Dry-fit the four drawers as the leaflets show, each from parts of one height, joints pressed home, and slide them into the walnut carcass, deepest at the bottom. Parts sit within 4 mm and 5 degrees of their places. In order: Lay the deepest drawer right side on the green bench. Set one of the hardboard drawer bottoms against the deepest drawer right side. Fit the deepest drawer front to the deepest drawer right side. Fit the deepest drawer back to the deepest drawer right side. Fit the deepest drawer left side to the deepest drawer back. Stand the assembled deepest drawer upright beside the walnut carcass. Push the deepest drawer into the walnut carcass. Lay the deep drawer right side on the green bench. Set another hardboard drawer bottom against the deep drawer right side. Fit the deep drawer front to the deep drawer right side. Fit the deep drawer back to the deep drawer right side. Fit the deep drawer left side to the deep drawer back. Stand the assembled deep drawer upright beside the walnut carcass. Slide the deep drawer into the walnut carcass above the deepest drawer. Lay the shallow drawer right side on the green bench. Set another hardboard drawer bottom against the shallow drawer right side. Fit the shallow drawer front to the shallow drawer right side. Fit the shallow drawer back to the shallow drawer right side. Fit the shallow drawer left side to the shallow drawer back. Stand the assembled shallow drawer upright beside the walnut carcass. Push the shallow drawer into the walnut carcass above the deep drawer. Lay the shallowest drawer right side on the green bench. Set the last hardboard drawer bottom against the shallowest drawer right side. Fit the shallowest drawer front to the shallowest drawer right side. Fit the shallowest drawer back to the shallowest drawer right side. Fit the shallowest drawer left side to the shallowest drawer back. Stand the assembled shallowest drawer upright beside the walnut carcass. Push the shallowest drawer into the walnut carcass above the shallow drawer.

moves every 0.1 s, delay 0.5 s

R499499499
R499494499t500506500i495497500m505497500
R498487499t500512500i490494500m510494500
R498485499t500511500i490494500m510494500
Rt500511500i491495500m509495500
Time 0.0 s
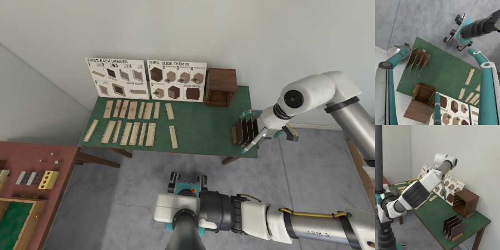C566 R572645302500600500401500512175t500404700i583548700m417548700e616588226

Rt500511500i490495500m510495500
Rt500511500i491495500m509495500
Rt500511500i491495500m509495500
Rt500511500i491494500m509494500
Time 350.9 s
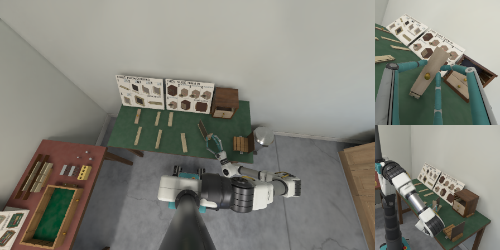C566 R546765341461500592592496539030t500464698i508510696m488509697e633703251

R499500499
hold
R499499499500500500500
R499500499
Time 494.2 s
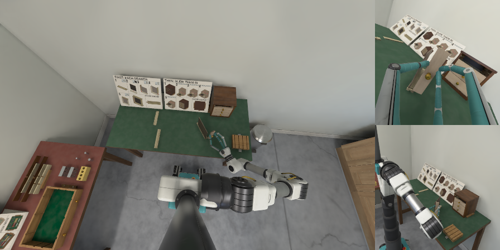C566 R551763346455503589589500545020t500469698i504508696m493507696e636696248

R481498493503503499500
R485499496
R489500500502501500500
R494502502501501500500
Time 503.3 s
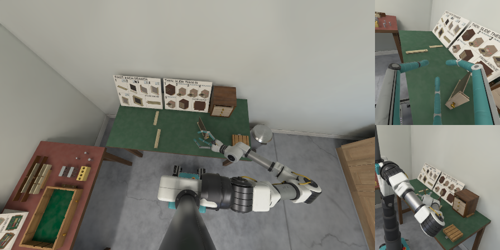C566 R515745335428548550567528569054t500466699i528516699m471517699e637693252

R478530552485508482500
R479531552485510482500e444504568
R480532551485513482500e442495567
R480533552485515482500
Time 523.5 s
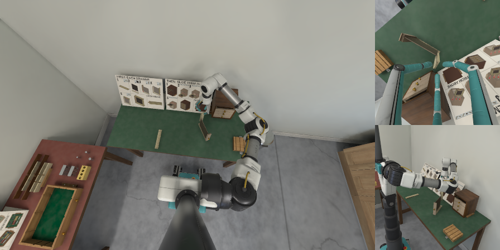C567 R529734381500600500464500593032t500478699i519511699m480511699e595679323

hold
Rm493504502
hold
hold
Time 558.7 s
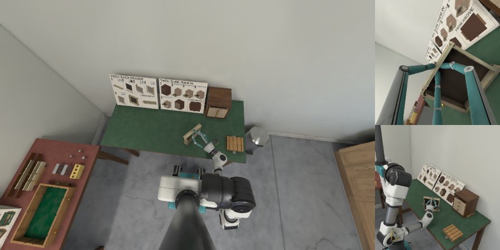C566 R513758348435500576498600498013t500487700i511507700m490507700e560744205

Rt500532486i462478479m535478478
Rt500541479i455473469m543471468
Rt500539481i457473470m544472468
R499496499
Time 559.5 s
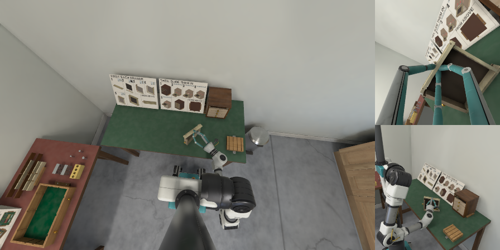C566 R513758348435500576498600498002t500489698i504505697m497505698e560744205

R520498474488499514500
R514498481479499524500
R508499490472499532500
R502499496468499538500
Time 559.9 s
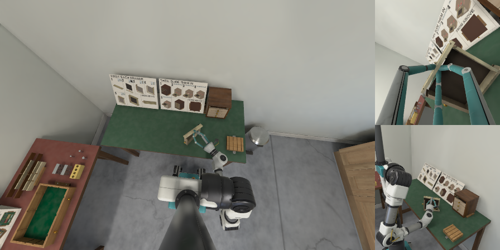C566 R514755347436500577498600497002t500489698i504505697m498505698e562742201

R500499500466499540500
R499499500465499540500
R499499501465498540500
R499499500464499540500
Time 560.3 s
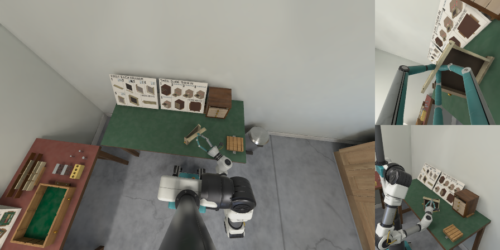C566 R521754339435501576480596482002t500489698i504505697m498505698e569737196

R499499501464499540500
R499499500463499539500
R499499500463498539500
R499499500463498539500
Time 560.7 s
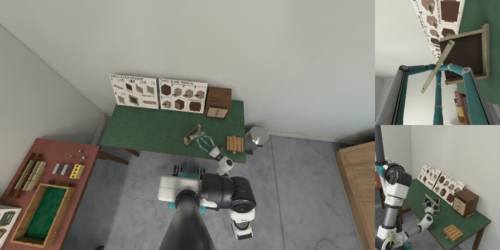C566 R521754338434501575442564449002t500489698i504505697m498505698e578735197

R499499501464499539500
R499499500463499539500
R499499500463499538500
R499499500462498538500
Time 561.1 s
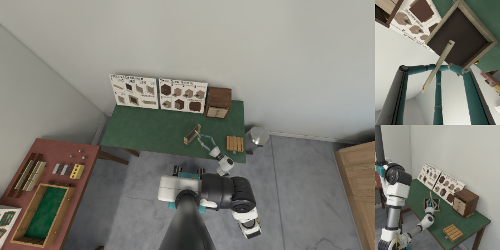C566 R521754339432501574426506432002t500489698i504505697m498505698e589733200

R499499501462498538500
R499499501462498538500
R498499501462499537500
R492499506468499531500
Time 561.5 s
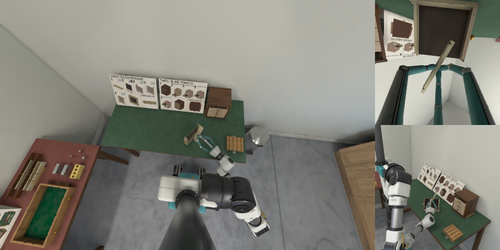C566 R521754338431500572440445442002t500489698i504505697m498505698e598729204

R483501515478499521500
R476501523489500512500
R474501525495500505500
R479500519
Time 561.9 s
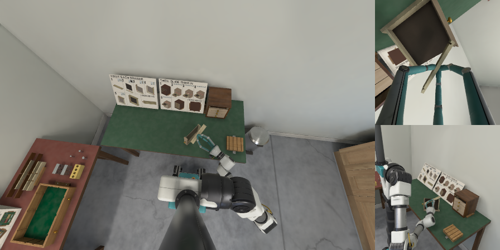C566 R521754339429500570475406475002t500489698i504505697m498505698e606726209

R487500511
hold
hold
hold
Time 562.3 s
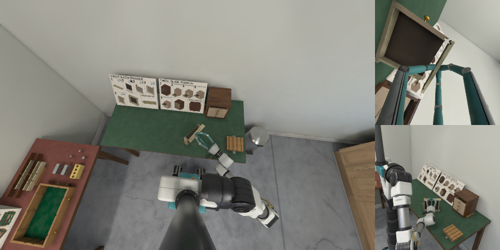C566 R515754344428500570500400499002t500489698i504505697m498505698e605730217

hold
hold
R499499499
hold
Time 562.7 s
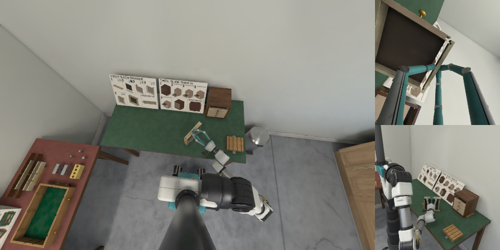C566 R511754348428500570500400501002t500489698i504505697m498505698e604732220

R500499499
hold
hold
R499499499
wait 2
R498500499499501501500
R498501498497502503500
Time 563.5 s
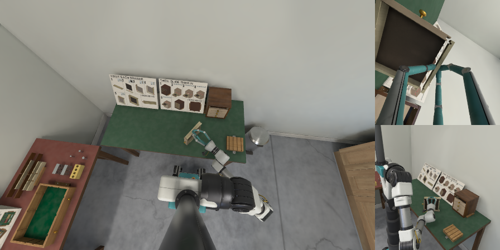C566 R511754347428500570500400500002t500489698i504505697m498505698e604732220

R498503498497503504500
R498504498497503504500
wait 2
R499500500
hold
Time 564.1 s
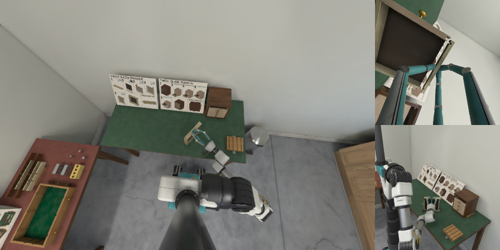C566 R511755347429500571502400502002t500489698i504505697m498505698e602732218

hold
hold
R499500499
R499501500499500500500
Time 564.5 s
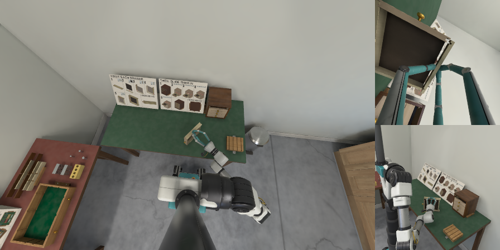C566 R511756347431499572505400504002t500489698i504505697m498505698e601733217

R499502500
R499503500500500499500
R499503499
R499503499502500498500
R499503499
R499504500502500498500
R499505500t500537482
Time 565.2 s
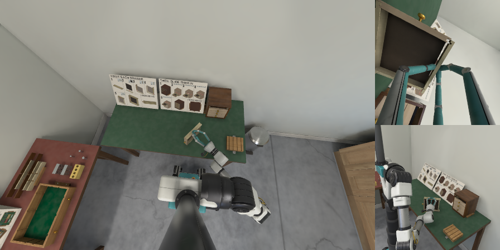C566 R511756347431500572505400505002t500489698i504505697m498505698e601733217

R499506500
R499508499500500499500
R499509499
R499510500
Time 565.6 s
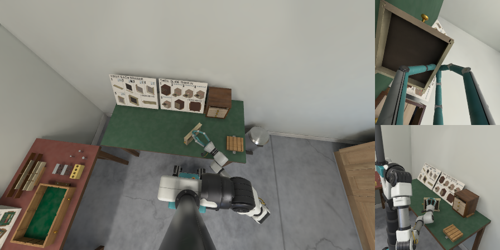C566 R511757347431500572504400503002t500489698i504505697m498505698e600734217

R499511500
R499513499
R499514499
R499514499t500532484
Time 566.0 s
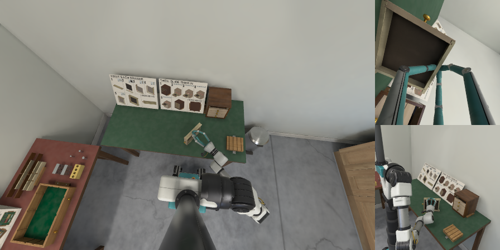C566 R511758347431499572503400501003t500491697i504507698m498507698e599734217

R500515499t500532483
R500517499
R500518499t500531484
R499500501499500500500
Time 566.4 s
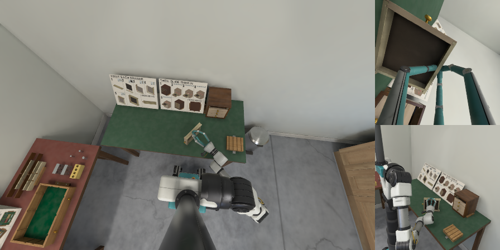C566 R511759348431498572503400500005t500494696i504509698m498509699e598735218

R499498500498500499500
hold
hold
hold
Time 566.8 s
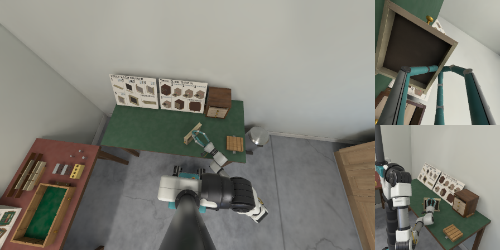C566 R511760348431497572504400500007t500497695i504513698m498513699e598735218

hold
R500501499499500498500t500526487i465474477m536473476
Rt500510496i486489494m515489493
R500500499t500499500i500500501m500500501
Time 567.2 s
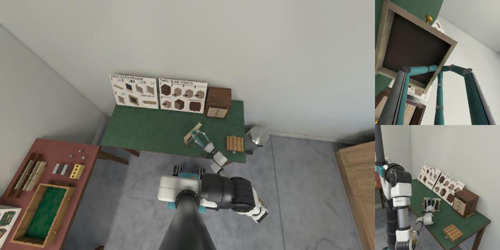C566 R511759347431498572504400501005t500494696i504510698m498510699e598734217

R500499499i501500500m499500500
R499498499t500499499i501500499m499500499
R499497499t500499500i501500499m499500499
R499496500t500495501i504501500m495501500
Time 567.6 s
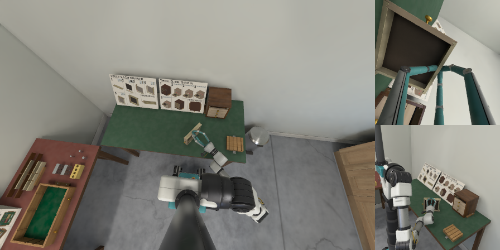C566 R511759347431498572503400501005t500494696i504510698m498510699e599734217

R499495500t500485502i511502501m486503500
R499495499t500483502i512501501m486502500
R499495499t500491501m490500500
Rt500499501i504500500
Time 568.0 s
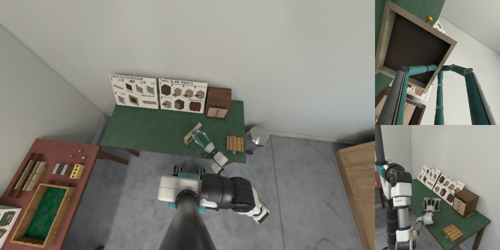C566 R511759347431500572502400502011t500491696i507512698m495512699e600734217

hold
hold
hold
R507499492500500501500
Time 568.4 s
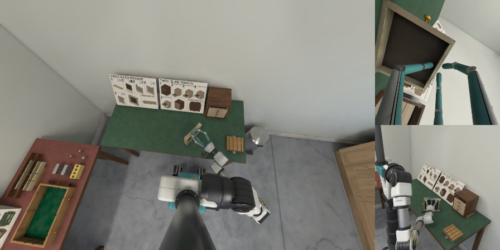C566 R511758347431500572502400502034t500474699i518513699m482514699e600733216

R514499484501500502500
R520499478
R519499478
R513499485
R506500492
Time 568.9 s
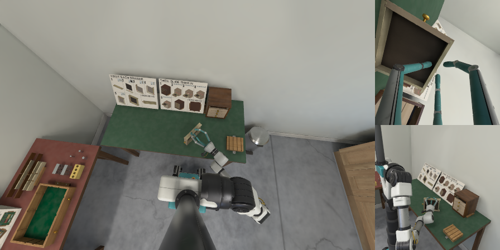C566 R512757347431500572502400502036t500475699i521513699m479513699e601733216

hold
hold
hold
hold
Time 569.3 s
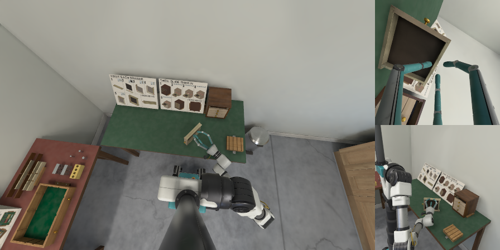C566 R518757340431498572504400501036t500475699i521513699m479513699e604728210

R498499499501500498500
R497498498506500494500
R495496497512500488500
R492496495520500482500e483506489
R490497493526500475500e476509485
R487500490531500469500e470510481
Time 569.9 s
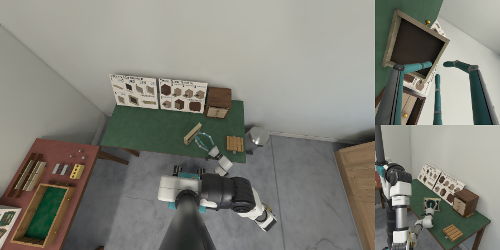C566 R519757339431498572504400501036t500475699i521513699m479513699e604728209

R484505487534500463500e467510479
R483511485535499459500e464509478
R482517483534498457500e462507478
R482523482532497457500e462505479
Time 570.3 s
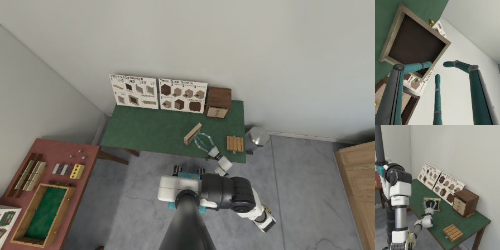C566 R517756338430497572489402485036t500475699i521513699m479513699e599730206

R483527481529496459500e464503480
R485529481525495462500e467502482
R487529483520495467500e472501485
R490525486514496474500e479500488
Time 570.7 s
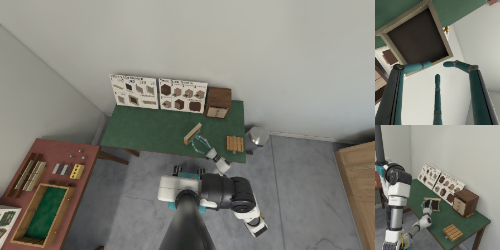C566 R513758334429499571451428451036t500475699i521513699m479513699e587733199

R493518490509497482500e486499492
R496510494505498490500e493499496
Re498500499
R499501500
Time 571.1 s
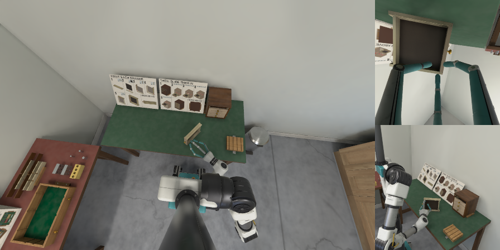C566 R508768327429510569431477432036t500475699i521513699m479513699e575734193

hold
hold
hold
hold
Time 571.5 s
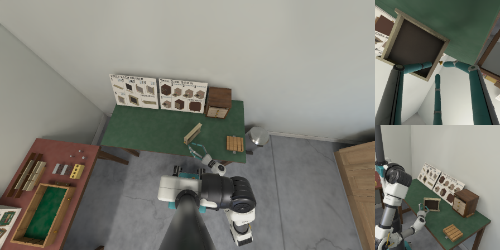C566 R506774324429517568431499428036t500475699i521513699m479513699e571734191

R499499501
R499499502
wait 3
R498500501i500499500m500499500
R492502507t500502499i497497499m503497499
R485504514t500509498i489493497m511493497
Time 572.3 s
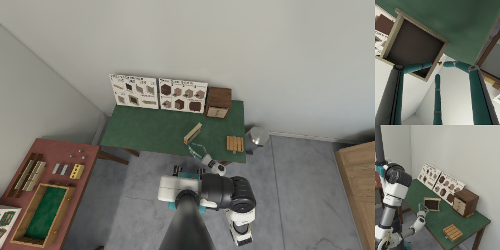C566 R506774324429517568431500428036t500475699i521513699m479513699e572734191

R481505518500499499500t500502499i497498499m503498499
R481505517t500507499i491495498m509495498
R483504515t500496502i506503502m494504502
R486503513
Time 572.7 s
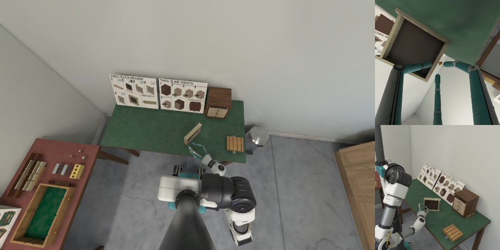C566 R505775325429517568431500428034t500476699i520512699m480512699e571734192

R490502508i507504502m493504502
Rt500499500
hold
hold
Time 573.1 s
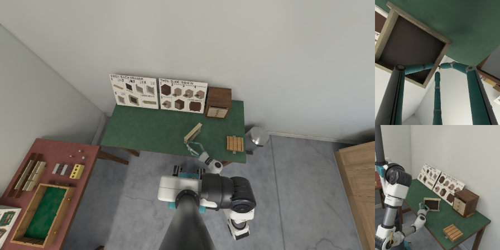C566 R499776330428517568431500427018t500482698i512507698m488507698e570738198

Rt500503500i498499500m502499500
Rt500505500i496498500m504497500
Rt500505500i496498500m504497500
Rt500505500i496498500m504497500
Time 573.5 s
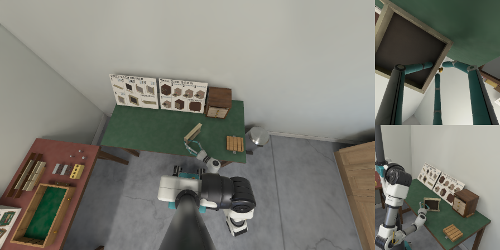C566 R497777332428517568431500427032t500478700i519511699m481511699e569740200

Rt500501500i496498500m504498500
Ri496498500m504498500
Ri496498500m505498500
Ri495497500m505497500
R499500501m501500500
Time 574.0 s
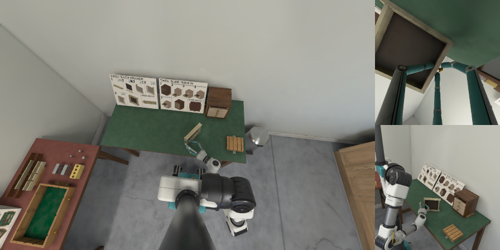C566 R497777332428518568431500427021t500483700i515508699m485508699e569740200

Ri494497499
Ri494497499
Ri494496499
R499499500i494496499m502500499
Ri493496499
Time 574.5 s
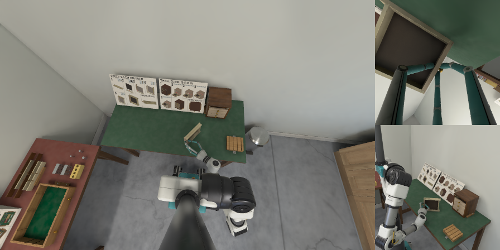C566 R497777332428517568431500427016t500483700i511506700m489506700e569740200

Rt500515495i480489491m520490492
Rt500530487i463479477m537480480
R499499500499500499500t500540480i452471465m547474469
R497497503496496496500i455471467m543474471
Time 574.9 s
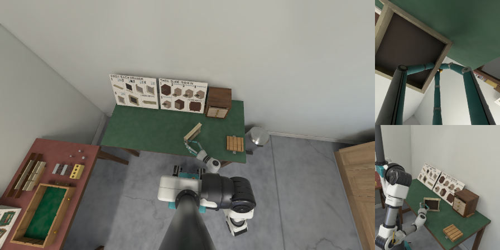C566 R497777332428518568431500427015t500483700i509505701m487506700e569740200

R496495505492493492500t500537482i456471468e561495534
R495492507489489488500m543473471e583491556
R495492507488488485500i457470468e579488566
R493493507487486483500e559490568
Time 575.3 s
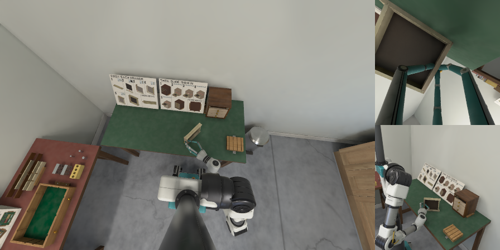C566 R497777332428518568431500427006t500486698i504504699m493504698e569740200

R492495507487486480500e533497565
R490497507487485478500
R489498507487486476500i458469468m543473471
R488499507487486476500
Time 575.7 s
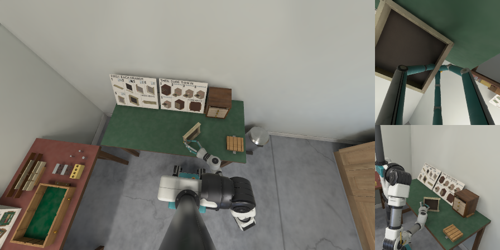C566 R495776333425530559438500422006t500487697i503505699m493505698e592738215

R487500505488486475500
R486501503489486475500i459468468
R484503501491487474500
R484503500492488474500
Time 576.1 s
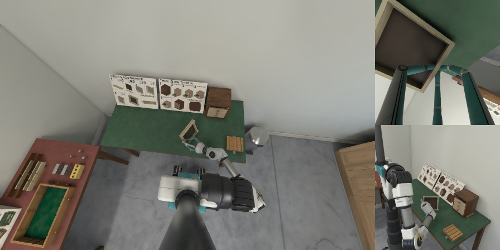C566 R491777334426554541451500413005t500487697i503505699m493504698e598739236

R483503499492488473500
R483501499493489473500t500537483i460467468
R482499498494490472500e460483570
R483497498495492472500e462473573
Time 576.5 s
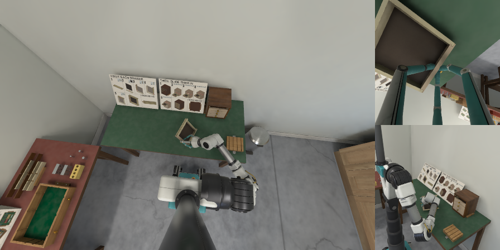C566 R488779334440577521466499406005t500486698i503505699m493504698e591741259

R484495498495493472500e462465575
R485493498495495472500e457460571
R486490498496496472500e453457564
R488488499497497475500i460466468e454458553
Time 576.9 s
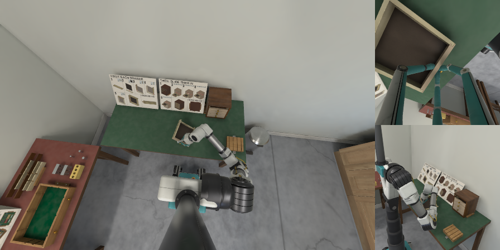C566 R485781333465593507479499402005t500486698i503504699m493504698e578739282

R491488499498498479500e460463540
R494491500499499486500e473474526
hold
Ri461465468m542474471
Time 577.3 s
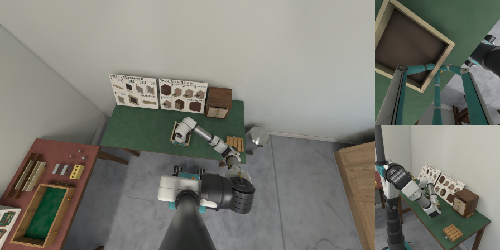C567 R482781331497600499486498401005t500486698i503504699m493504698e564726306

hold
R499498499
hold
hold
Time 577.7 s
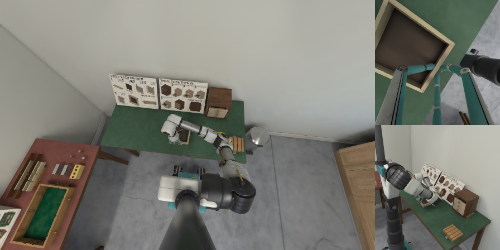C567 R481778331520598497488499401005t500486698i503504699m493504698e554717316

hold
R499499498
Ri462464468m542474472
hold
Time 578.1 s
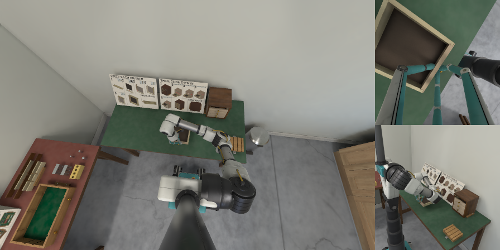C567 R481777331520598496488499401005t500486698i503504699m493504698e554716316

hold
R512494501e515489507
R526488503e531477514
R543482507500500501500e549463520
R553479508500501502500i463463469m541475473e560454520
R558476509499501502500e565445518
R560474508499501502500e564448509
